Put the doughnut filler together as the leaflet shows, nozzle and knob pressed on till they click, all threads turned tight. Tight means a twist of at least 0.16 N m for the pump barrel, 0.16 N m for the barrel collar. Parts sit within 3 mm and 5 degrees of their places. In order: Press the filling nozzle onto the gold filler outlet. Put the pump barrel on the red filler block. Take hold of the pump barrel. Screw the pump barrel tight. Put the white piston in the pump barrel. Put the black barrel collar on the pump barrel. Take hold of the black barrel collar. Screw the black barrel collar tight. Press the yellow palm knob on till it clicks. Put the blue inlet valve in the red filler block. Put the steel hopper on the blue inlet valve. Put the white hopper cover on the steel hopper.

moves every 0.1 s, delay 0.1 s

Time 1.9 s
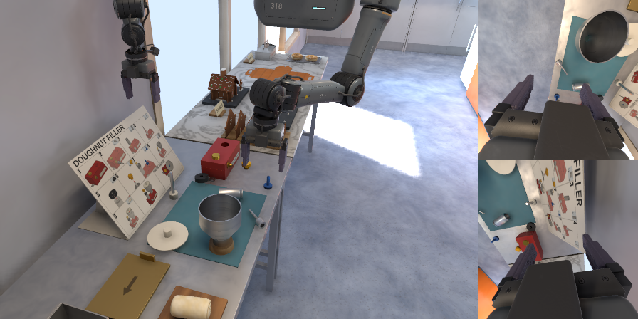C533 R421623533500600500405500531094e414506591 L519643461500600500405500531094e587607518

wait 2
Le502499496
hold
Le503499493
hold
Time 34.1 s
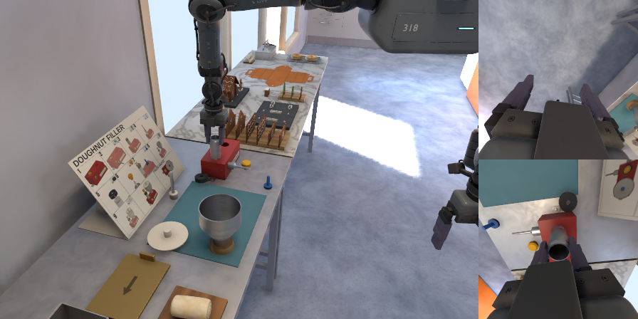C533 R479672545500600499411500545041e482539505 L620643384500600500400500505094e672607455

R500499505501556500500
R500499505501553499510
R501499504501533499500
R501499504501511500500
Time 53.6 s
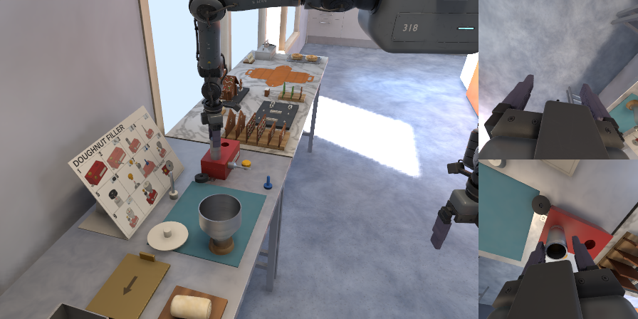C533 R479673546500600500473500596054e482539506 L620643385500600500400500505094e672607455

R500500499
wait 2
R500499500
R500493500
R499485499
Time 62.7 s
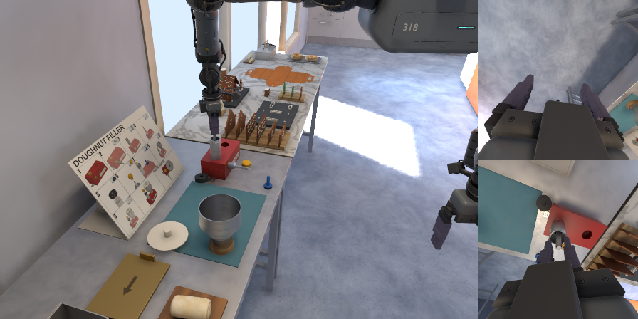C533 R479656546502600500478501598024e480529498 L620643385500600500400500505094e672606455

R498451499501485500540
R498448499501473501540
R497452498500464501540
R496459498500459501540
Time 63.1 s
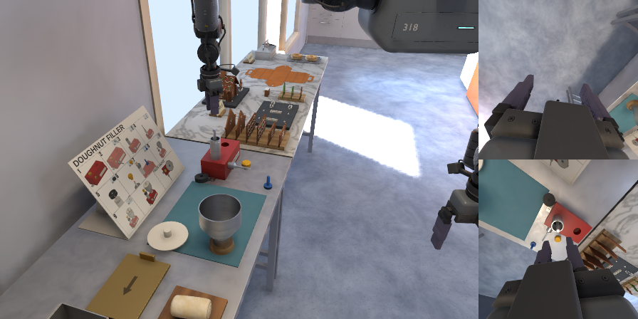C533 R478632545500600501438499578053e481517487 L620643385500600500400500505094e672606455

R494464496501457501527
R491470492500456502500
R485487488499456502500e504486493
R481506485500457502500e502491500
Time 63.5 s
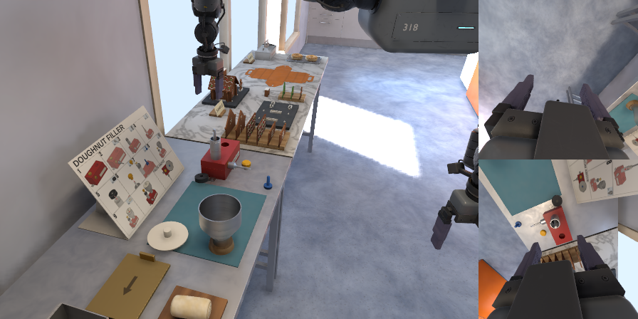C533 R474623542497600501405497531073e483511481 L620643385500600500400500505094e672607455

R482520485499457502500
R486528488499456501500
R490533492499456501500
R492534493499457502500
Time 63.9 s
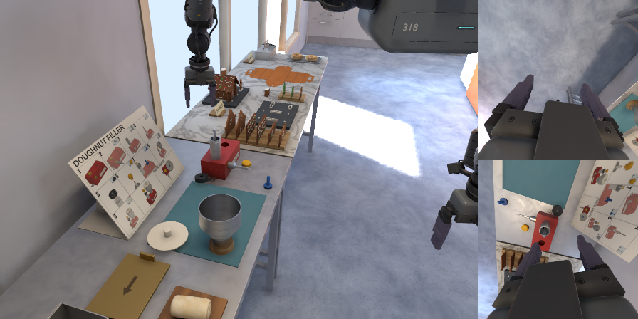C533 R467634536496600497406495466073e482515484 L620643385500600500400500505094e672606455

R494535494498457502500
R496535495498457501500
R497535496498456500500
R497535497498456500500
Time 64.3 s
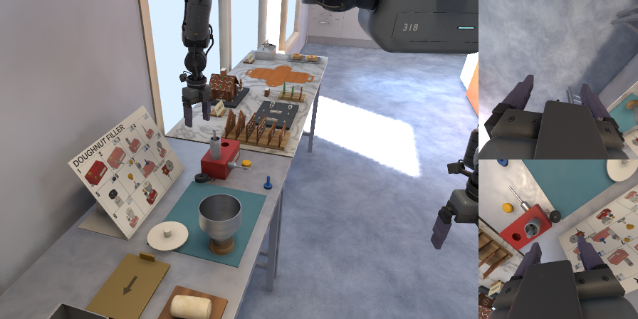C533 R465649534499600492447492415073e480524492 L620643385500600500400500505094e672606455

R498535498498457500500
R499534498498457500500
R499535498499456500500
R499536499499456500500
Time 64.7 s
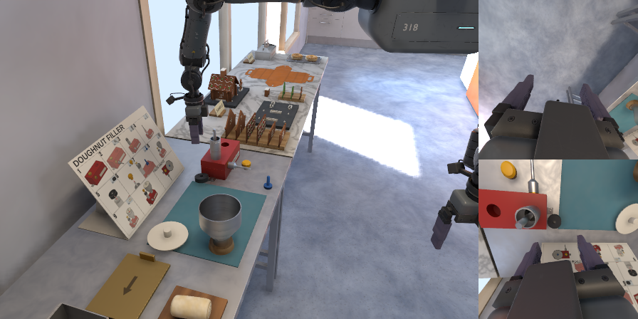C533 R464665533506599490511490401073e481535501 L620643385500600500400500505094e672606455

R500538499499457499500
R501541500499458498500
R500545500499466499500
R500546501500475499500
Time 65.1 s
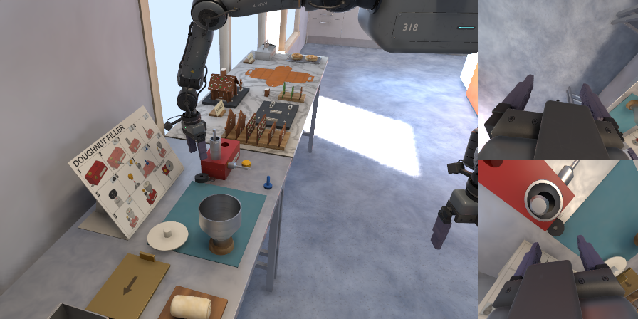C533 R464684533513599494565487425073e484549509 L620643385500600500400500505094e672606455

R500535500500486500500
R500522499
R499510501
hold
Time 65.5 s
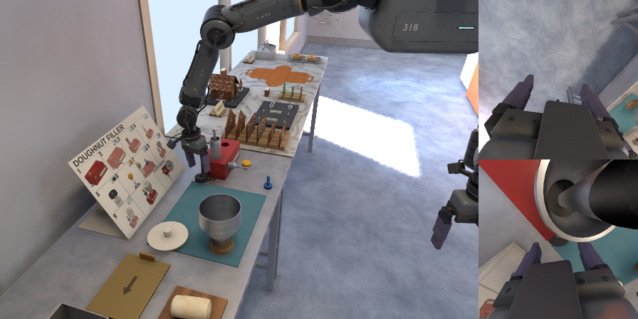C533 R464695533514599495573487433073e488560513 L620643385500600500400500505094e672606455

R499500500500500500500
R499500500
hold
hold
R500500500
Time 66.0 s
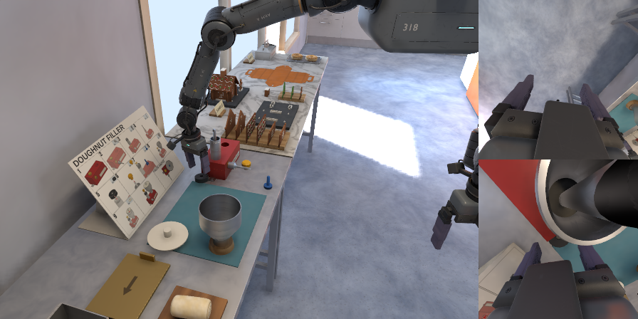C533 R464695533514599495573487433073e489560513 L620643385500600500400500505094e672606455

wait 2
R501506500
R502513499
R504518499
R503519499501500500500
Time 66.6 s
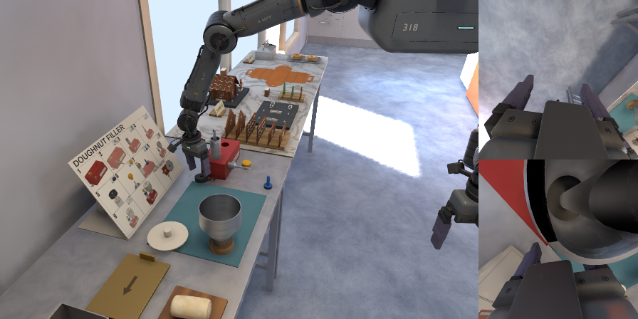C533 R465700533514599495573486433073e491565514 L620643385500600500400500505094e672606455

R502516499
R501511499500500500467
R501506501500500500500
hold
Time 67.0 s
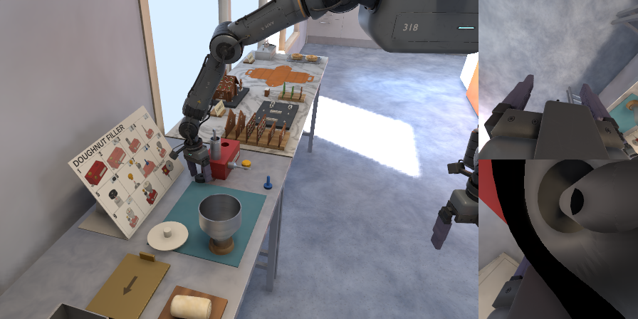C533 R466705533514599496573487433073e494571515 L620643385500600500400500505094e672606455

R500501500
hold
hold
hold
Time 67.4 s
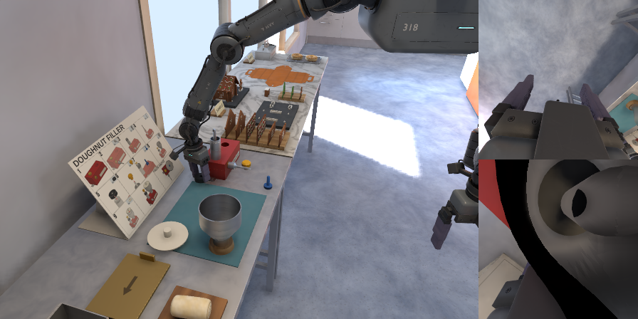C533 R466705533514599496573487433052e495571515 L620643385500600500400500505094e672606455

hold
R496494494
R492486489
R491468490501502500500
R496451496502504500500
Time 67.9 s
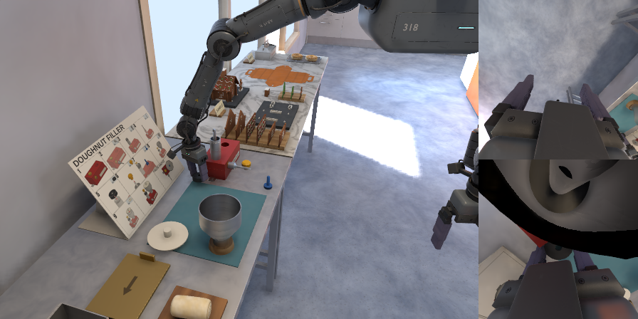C533 R464698530514599497573487432052e489563512 L620643385500600500400500505094e672606455

R498441500503507501500
R502438501504510501500
R506437504505511500500
R509438508505511500500
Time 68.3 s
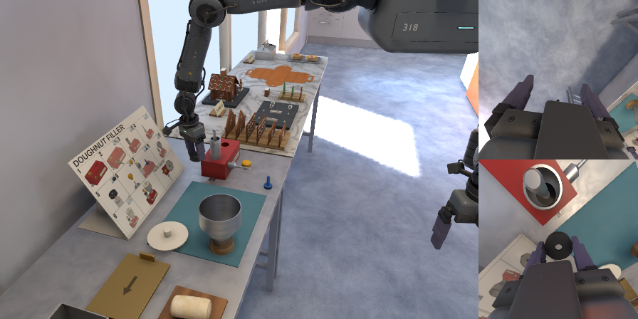C533 R464671530512599501563493423052e481536500 L620643385500600500400500505094e672606455

R515442516505512500500
R522449523504512500500
R529467530504510499500
R532486532503508499500
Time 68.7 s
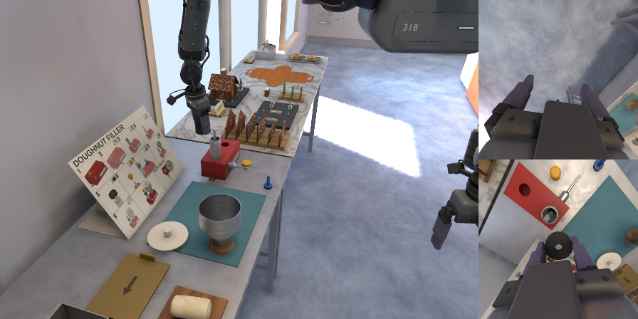C533 R473650539512599506550499413052e481522491 L620643385500600500400500505094e672606455

R523504523
R509514510501501500500
R502512502
hold
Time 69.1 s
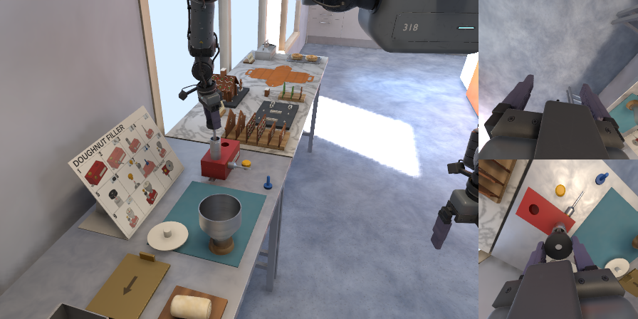C533 R479654545513599507546500411052e480526494 L620643385500600500400500505094e672606455

hold
hold
hold
R501507500499500499500
R501513501
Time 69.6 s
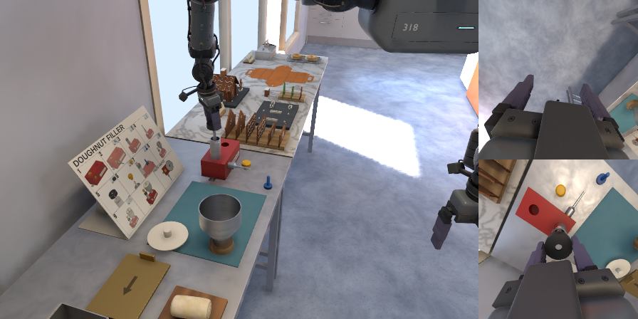C533 R479655545513599507546500411052e480527495 L620643385500600500400500505094e672606455

R502514501
R501512500500500499500
R500513500
R501514500
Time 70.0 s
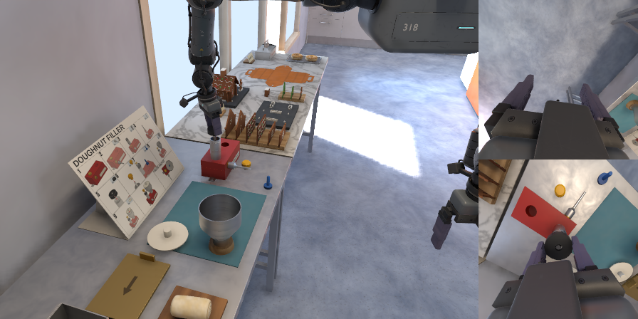C533 R480661546514599506546499411052e481531498 L620643385500600500400500505094e672606455

R501514500
R500513499
R500511500
R500509500
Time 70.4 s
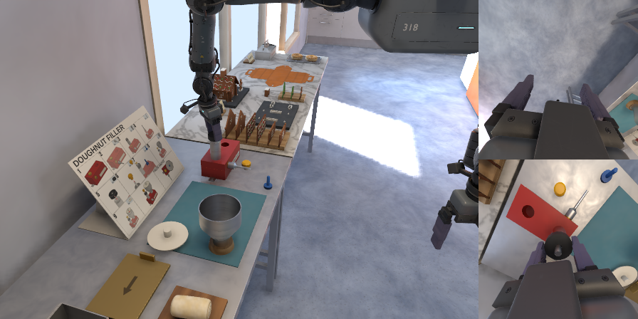C533 R480666546514599506546499411052e481534501 L620643385500600500400500505094e672606455

R500505500
hold
hold
R500500500500500500500
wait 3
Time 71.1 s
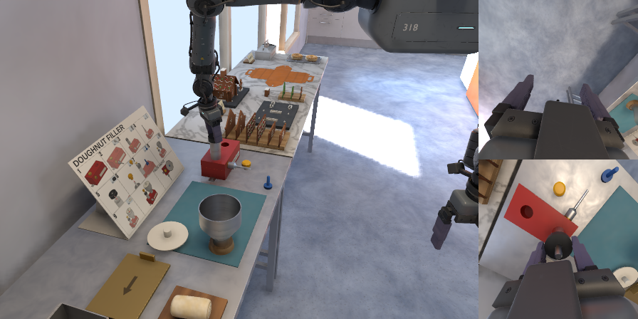C533 R480667545515599506546498411052e481535501 L620643385500600500400500505094e672606455

R500501500500500500517
R500501501
R499502501500500501500
hold
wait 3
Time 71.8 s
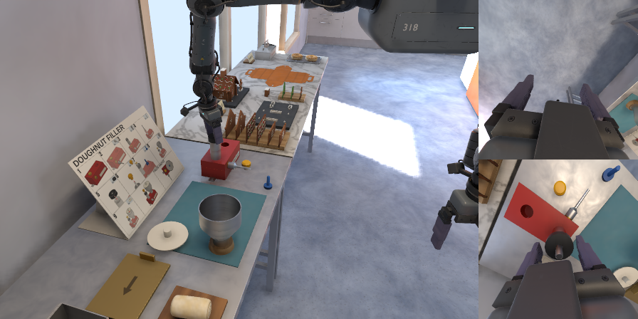C533 R480668546514599506546498411069e481535502 L620643385500600500400500505094e672606455

hold
R500500500499500504500
R499501500497500508500
R499500501497500509500
R499500501497500508480
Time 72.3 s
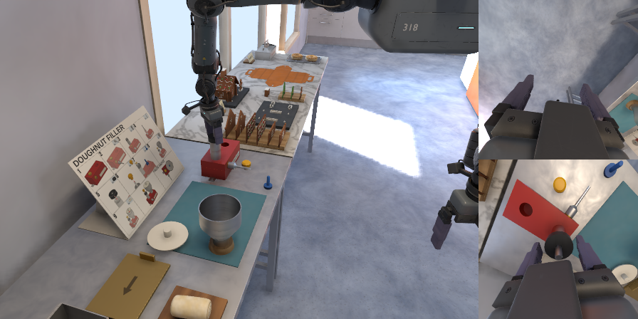C533 R479668546505600503546500411069e481536502 L620643385500600500400500505094e672606455

R500501500497500505500
R500501500499500502500
hold
hold
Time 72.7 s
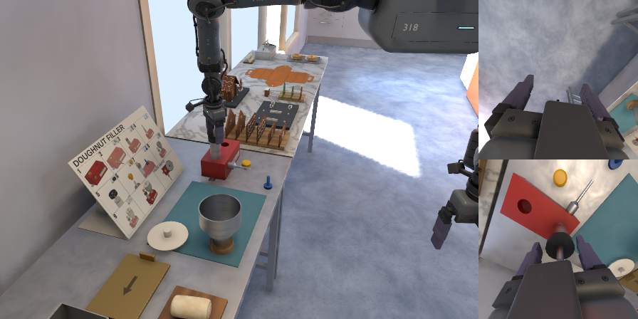C533 R480668545500600500546500411055e481536503 L620643385500600500400500505094e672606455

hold
hold
hold
hold
R499500502501523501500
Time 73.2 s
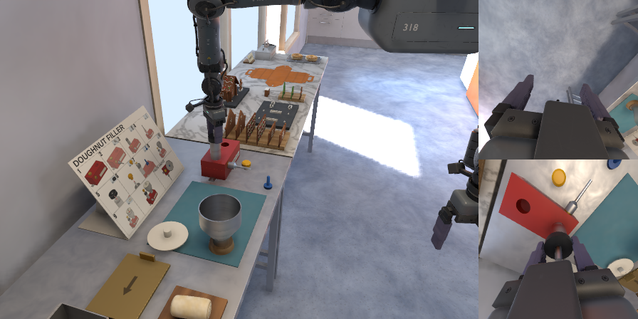C533 R480668545500600500546500411053e481536503 L620643384500600500400500505094e672606455

R499500502501547501500
R499500502501555500500
R499500502501555500500
R499500502501555501500
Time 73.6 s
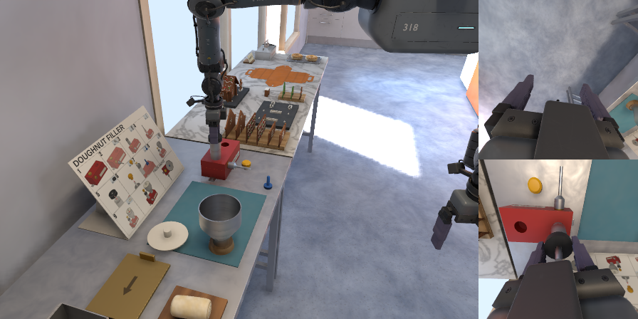C533 R480668545500600500473500404053e481537503 L620643385500600500400500505094e672606455

R499500502501555500500
R499500502501556500500
R499500502501556500500
R499500502501555500500
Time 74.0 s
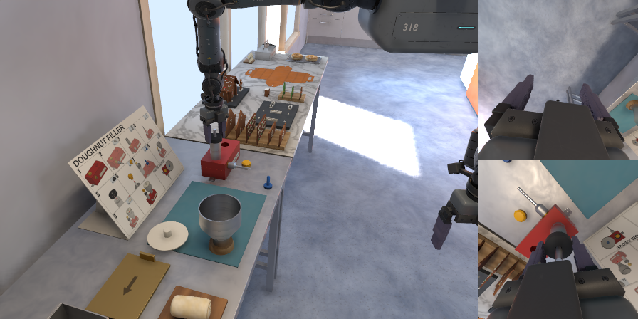C533 R480668545500600500410500456053e481537503 L620643385500600500400500505094e672606455

R499500502501555500500
R499500502501556500500
R499500502501556500500
R499499502501555500500
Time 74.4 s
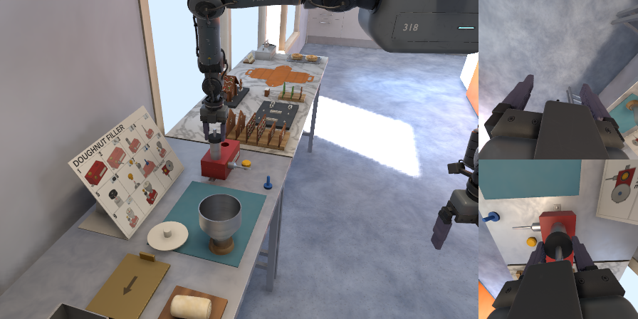C533 R480668545500600500407500537053e481537503 L620643385500600500400500505094e672606455

R499499502500555500500
R499499502500555500500
R499499502501552500510
R498499502500533500500
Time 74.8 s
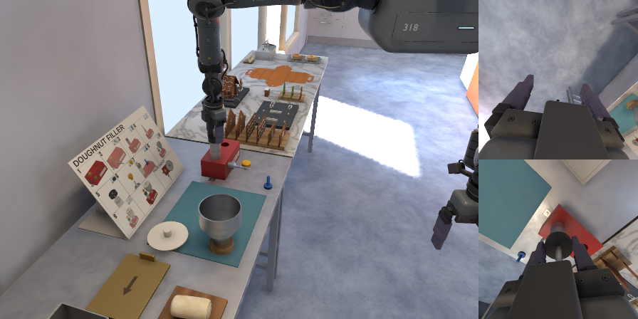C533 R480668545500600500468500595053e481537503 L620643384500600500400500505094e672606455

R498499502500512500500
hold
hold
hold
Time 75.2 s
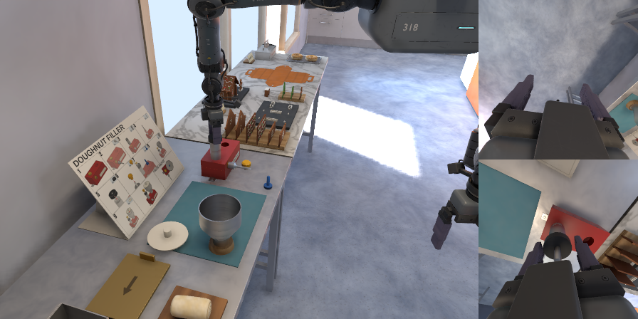C533 R479668546500600500473499596063e481537503 L620643385500600500400500505094e672606455

R501500499500496500500
R501500500500477500500
R500500500500456499500
R500500500500447499500
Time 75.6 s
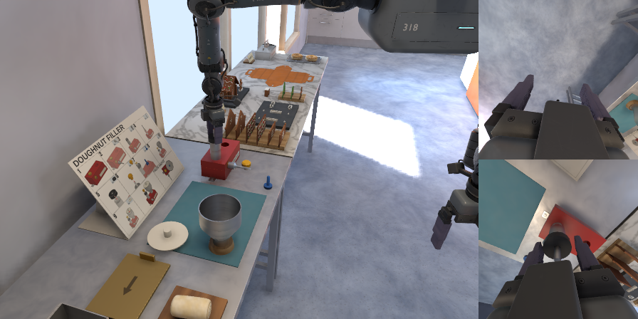C533 R479668546500600500442500581063e481537503 L620643385500600500400500505094e672606455

R500500500500445500500
R500500500500445500500
R500500500500445500500
R499500500500445500500
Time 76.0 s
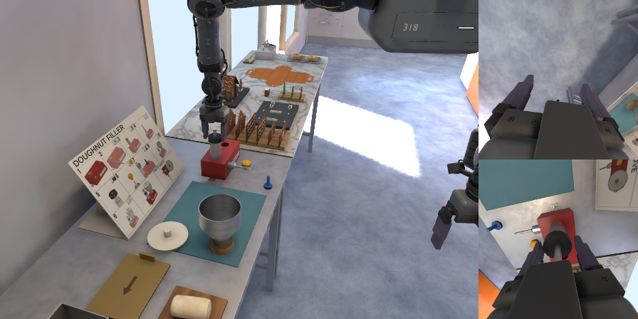C533 R479668546500600500401500512063e481537503 L620643385500600500400500505094e672606455

R500500500500445500500
R500500500500445500500
R500500500500445500500
R500500500500445500500
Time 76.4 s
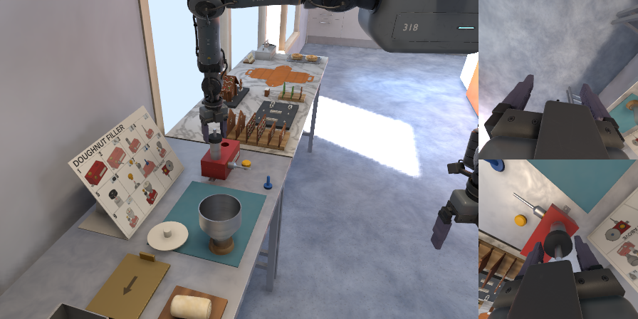C533 R479668546500600500425500434063e481537503 L620643385500600500400500505094e672606455

R500500500500446500500
R500500500500446500500
R500500500500445500500
R500500500500445500500
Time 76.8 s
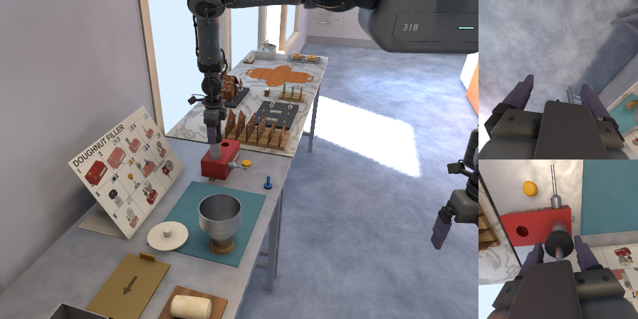C533 R479668546500600500498500400063e481537503 L620643385500600500400500505094e672606455

R500500500500445500500
R500500500500445500500
R500500500500445500500
R500500500500445500500
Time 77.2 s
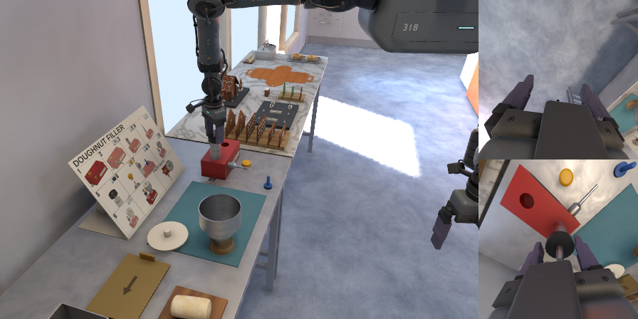C533 R479668546500600500573500432063e481537503 L620643385500600500400500505094e672606455

R500500500500445500500
R500500500500445500500
R500500500501445500500
R500500500501445500500
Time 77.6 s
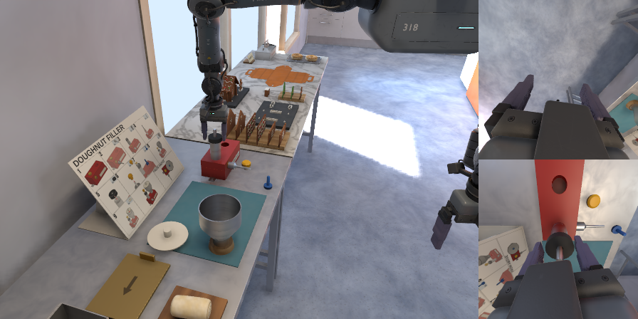C533 R479668546499600501600500508063e481537503 L620643385500600500400500505094e672606455

R500500500500445499500
R500500500500445499500
R500500500500449500487
R500501500500468500500
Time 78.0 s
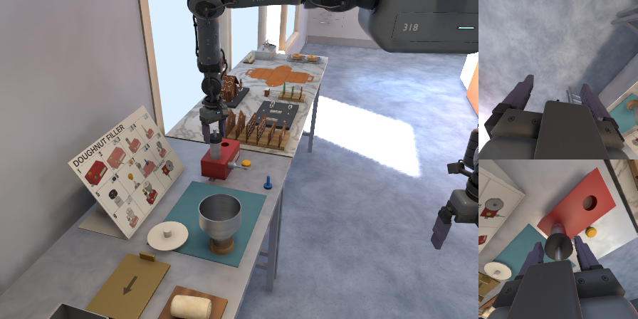C533 R479668546500600501562500578063e481537503 L620643385500600500400500505094e672606455

hold
hold
R500500499500500500500
hold
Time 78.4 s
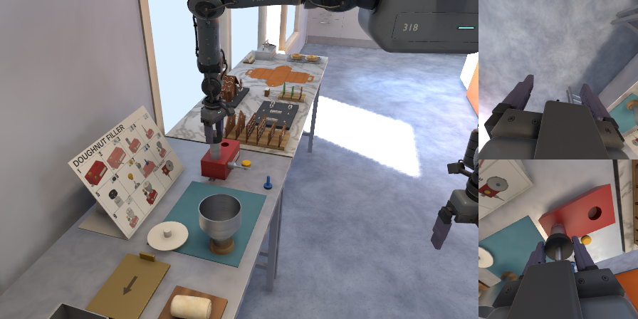C533 R479668546500600501554500584053e481537503 L620643385500600500400500505094e672606455

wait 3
R501500501500523500500
R501500501500547500500
R501500500500555500500
R500500500500554500500
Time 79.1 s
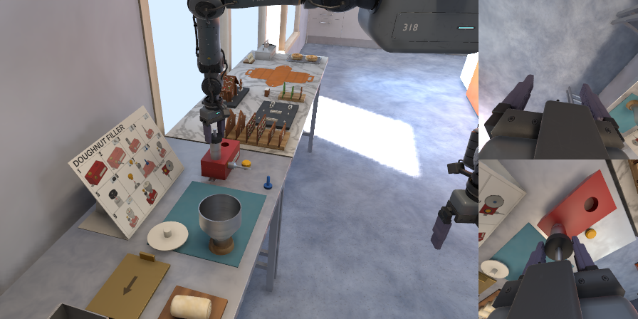C533 R479669546500600501586500552053e481537503 L620643385500600500400500505094e672606455

R500500500500555500500
R499500499500555500500
R499500499500555500500
R498500499500555501500
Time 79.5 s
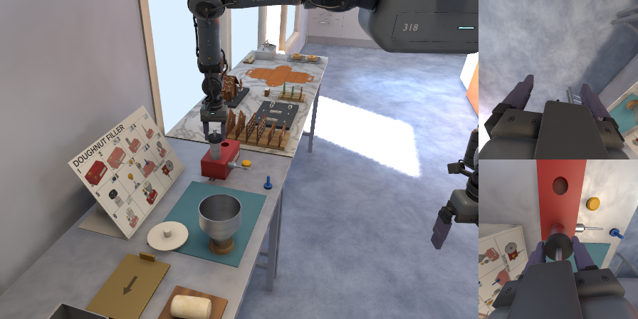C533 R480669546500600500596500471053e481537503 L620643385500600500400500505094e672606455

R498500500500555501500
R497500500500555501500
R497500500500555501500
R496500500501555501500
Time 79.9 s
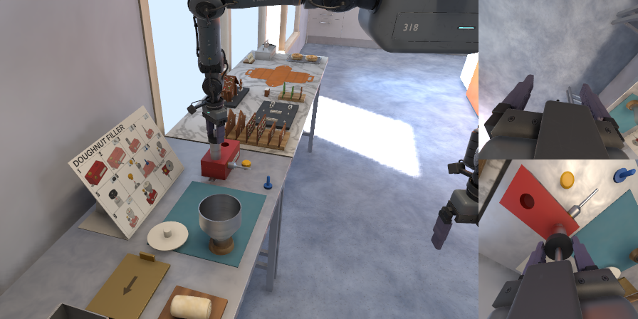C533 R480669546501600500543500410053e481537503 L620643385500600500400500505094e672606455

R496499501501554501500
R496499502501554501500
R496499502501555501500
R496499503501555501500
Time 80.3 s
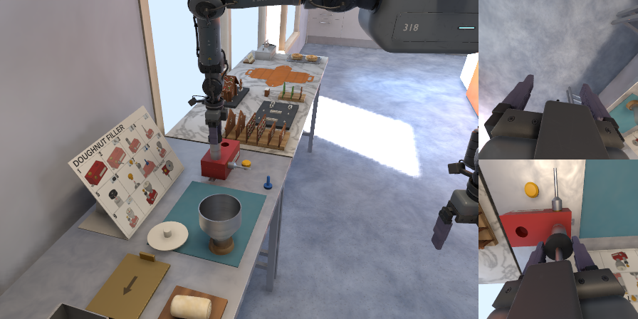C533 R480669545501600500453500412053e481537503 L620643384500600500400500505094e672606455

R496499503501555501500
R496499504501555500500
R497499504501555500500
R497499505502555500500
